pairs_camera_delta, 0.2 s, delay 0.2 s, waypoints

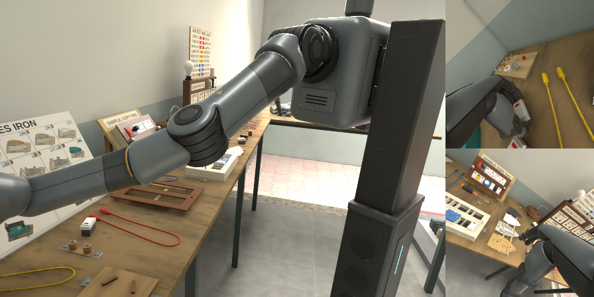R 214 -174 1372, -5 96 29, -88 -17 44, 96, tips 17 -13 122, 29 106 123, 6 107 125, -18 107 121. L -478 272 491, -5 95 30, 77 -15 62, 47, tips 17 -16 123, 27 -80 125, 6 -78 125, -13 -40 67. Base. Camera 463, 6 -95 -30

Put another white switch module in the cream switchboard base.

R: position x=+0 y=+0 z=+0 rotation rx=+0.5 ry=-0.7 rz=-0.3 thumb thumb_x=+0 thumb_y=+0 thumb_z=+0 index index_x=+0 index_y=+0 index_z=+0 middle middle_x=+0 middle_y=+0 middle_z=+0 ring ring_x=+0 ring_y=+0 ring_z=+0 | L: position x=+0 y=+0 z=+0 rotation rx=+0.0 ry=+0.4 rz=+0.3 grip=-5 thumb thumb_x=+0 thumb_y=+1 thumb_z=+0 index index_x=-1 index_y=+9 index_z=+0 middle middle_x=+0 middle_y=+2 middle_z=+0 ring ring_x=+0 ring_y=+0 ring_z=+0 | base forward=+0 left=+0 turn_left=+0.0
